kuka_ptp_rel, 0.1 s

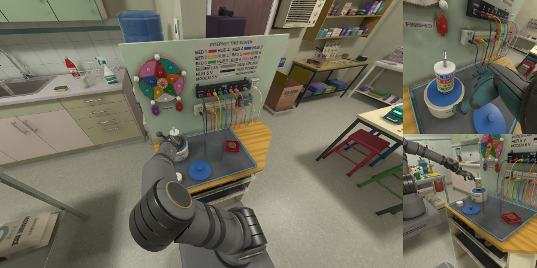R joints -84 40 -73 116 5 17 97, 537 100 215, 47 25 -85, 47 -88 0, 48, tips 13 -2 104, 13 81 105, 6 36 62. Torso joints 570. Base. Head -18 44. Camera 17 134 766, 68 -22 -69, -31 -95 0

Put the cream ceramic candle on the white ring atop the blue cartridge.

PTP_REL {A1 -3.16, A2 1.82, A3 -0.06, A4 2.69, A5 1.38, A6 -0.36, A7 2.30}
GRIP(48.2)
